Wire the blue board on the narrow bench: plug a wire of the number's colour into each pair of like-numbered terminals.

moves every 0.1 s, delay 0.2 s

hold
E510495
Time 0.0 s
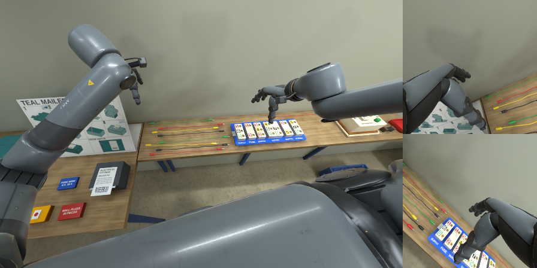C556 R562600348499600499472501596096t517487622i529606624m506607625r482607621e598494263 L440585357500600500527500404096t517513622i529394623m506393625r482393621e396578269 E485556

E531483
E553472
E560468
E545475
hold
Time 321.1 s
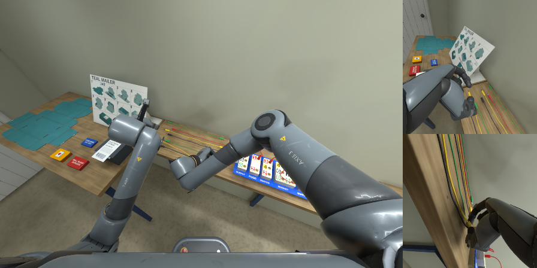C548 R517652341571570501518480596000t515538608i525558609m506544565r487541558e549566313 L448601355538574556587491452010t517473608i526435609m506456575r487459567e430623251 E500548

R495491503512511520500t506513493i499486492e518495502 L494516512497517520500
R496494502512512521500t506512494i499488493r500501499 L494515512497517520500
R496495502512512521500 L494515512497517520500
R496495502513511521500t506513493i499487492 L494515512497518519500e476484504
R496495502513511520500 L494516512497518519500e477483505
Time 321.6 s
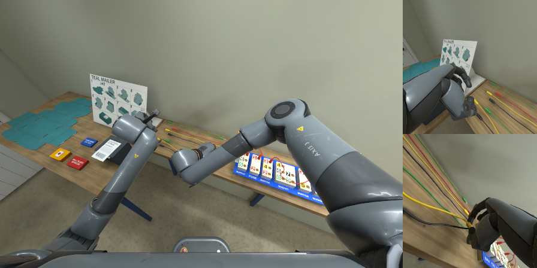C548 R513646343542590506545473585000t513538608i525558610m506545563r486543556e556559315 L445609361524588540567515427010t517473608i526435609m506456575r487459567e417618253 E500548

R495496502512511520500 L494516511497517520500e479484506
R495497501512511521500e521513495 L495517511497517520500
R496497501512511521500 L495516512497517519500
R497496501513512520500t506515492i499486491m500500501 L495516512496517519500
R495496501513511520500t505513493i499487492 L495516511497518520500
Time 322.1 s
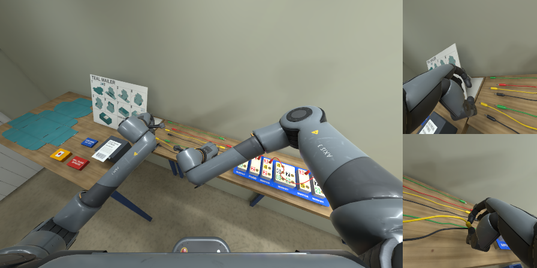C548 R510645344508597522571479567000t514538608i525558610m506545563r486543556e567562314 L441619367501595530532528409010t517473608i526435609m506456575r487459567e406610256 E500548

R494498501512511521500e521534485 L495516510497518520500
R494498501512511521500e525557472 L494516511497517519500
R496499500513511520500t506515491i499486491r500500501e521567462 L495517511497517519500
R496499500513511520500t506517490i499484490e513564457 L496517510497517519500
R496499500512510518500t507520488i499482487e505557456 L496516509497516518500
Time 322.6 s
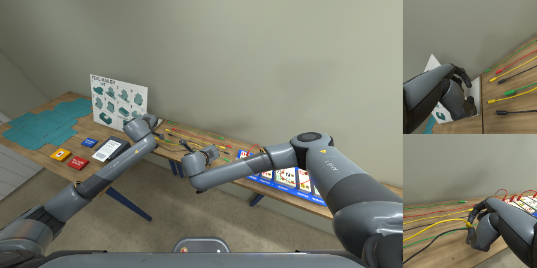C548 R505643346479587544588497547000t514538608i525557609m506545564r486543556e578578307 L437628373474593527491525404010t517473608i526435609m506456575r487459567e399602261 E500548

R496499501510508515500t507522486i498480485e499544461 L495512508497513514500
R497500500507506511500t508524484i498478483e497531470 L496509506498510510500
R498500500504503506500t509526482i498476481 L498505503499505506500
Rt509524484i498477482
R500500500501500500500t509518489i499481486m500500499r500500499
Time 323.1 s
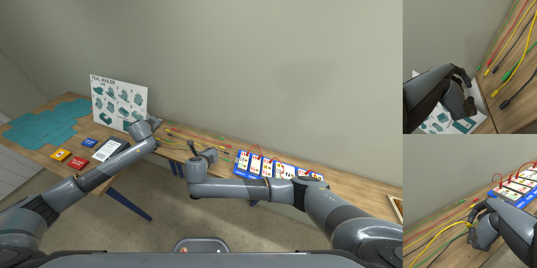C548 R503641347465571561593516534000t513539607i525557610m506545564r486543557e581604287 L434635378457585531462514408010t517473608i526435609m506456575r487459567e396596266 E500548

Rt510513493i499486490m500501498r500501498
Rt510509495i499490493
hold
Rm500499501r500500501
hold
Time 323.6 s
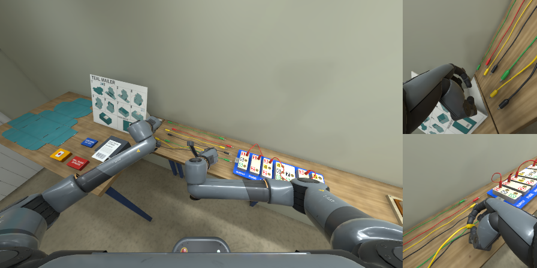C548 R503641347465570562593516534000t511541606i525555609m506546562r486544555e581605286 L434635378456585531462514408010t517473608i526435609m506456575r487459567e396596266 E500548

hold
hold
hold
hold
hold
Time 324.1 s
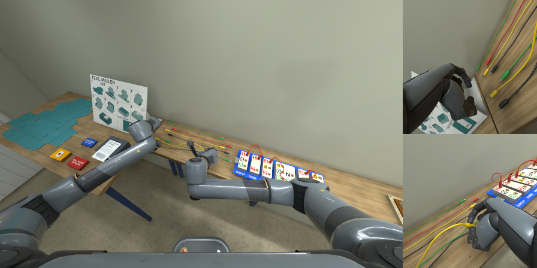C548 R503641347465570562593516534000t513540606i525556609m506545563r486544556e581605286 L434635378457585530462514408010t517473608i526435609m506456575r487459567e396596266 E500548

hold
hold
hold
hold
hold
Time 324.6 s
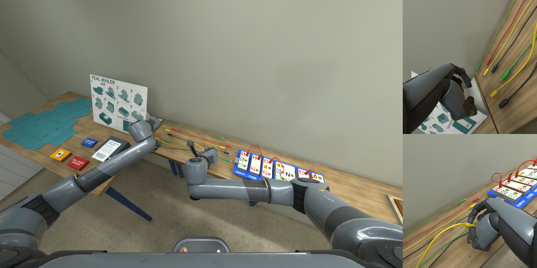C548 R503641347465570562593516534000t513540606i525556609m506545563r486544556e581605286 L434635378457585530462514408010t517473608i526435609m506456575r487459567e396596266 E500548

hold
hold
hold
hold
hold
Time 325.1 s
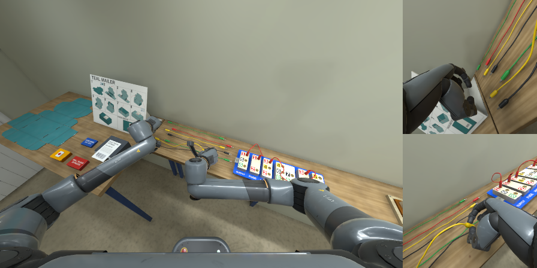C548 R503641347465570562593516534000t513540607i525557609m506545563r486544556e581605286 L434635378457585530462514408010t517473608i526435609m506456575r487459567e396596266 E500548

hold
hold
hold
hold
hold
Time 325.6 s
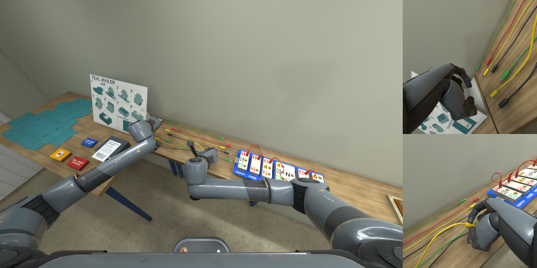C548 R503641347465570562593516534000t513539607i525557609m506545563r486544556e581605286 L434635378457585530462514408010t517473608i526435609m506456575r487459567e396596266 E500548

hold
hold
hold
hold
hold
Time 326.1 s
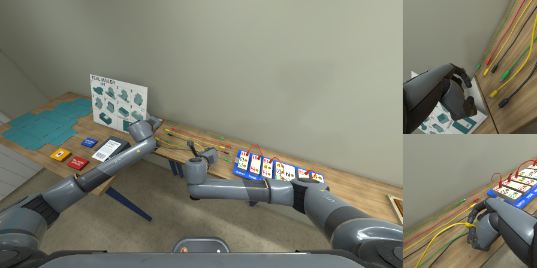C548 R503641347465570562593516534000t513539607i525557609m506545563r486544556e581605286 L434635378457585530462514408010t517473608i526435609m506456575r487459567e396596266 E500548

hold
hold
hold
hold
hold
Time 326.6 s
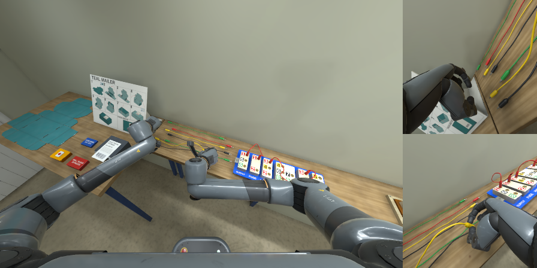C548 R503641347465570562593516534000t513539607i525557609m506545563r486544556e581605286 L434635378457585530462514408010t517473608i526435609m506456575r487459567e396596266 E500548

Rt506511495i499487491r500499500
L500500500501501500500t500504500i500496500
L500503501502504501500
L500506501503508502500
L499510502505512504500
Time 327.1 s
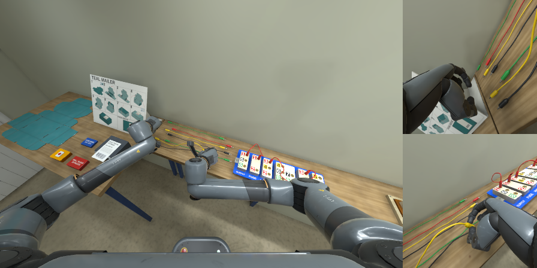C548 R503641347465570562593516534000t513539607i525556609m506545563r486543556e581605286 L434635378457584532461514409013t517475608i526433609m506456575r487459567e396596266 E500548

L498513504507516506500
L497517505508520507500
L498521504509521507500
L498525504509520506500
L498528503507516505500
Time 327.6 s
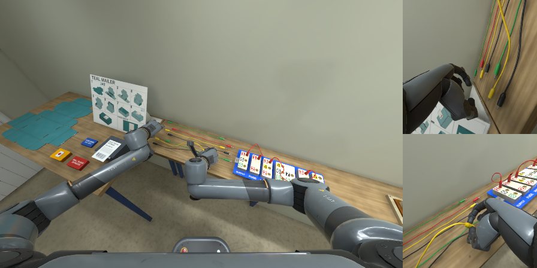C548 R503641347465570562593516534000t513539607i525556609m506545563r486543556e581605286 L434642380461576552436518425016t517476608i526431609m506456575r487459567e393596262 E500548

L499526501504510503500
L500520500
L500509500
hold
L500500500
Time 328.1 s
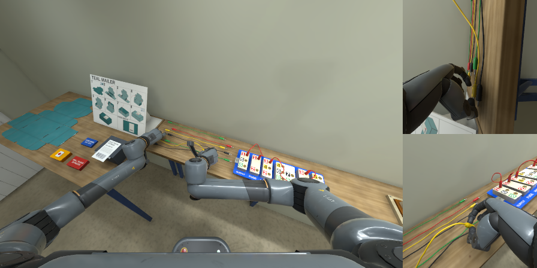C548 R503641347465570562593516534000t513539607i525556609m506545563r486543556e581605286 L434654382468568566421519441016t517476608i526431609m506456575r487459567e397602258 E500548

hold
hold
hold
L500501500
L500503500
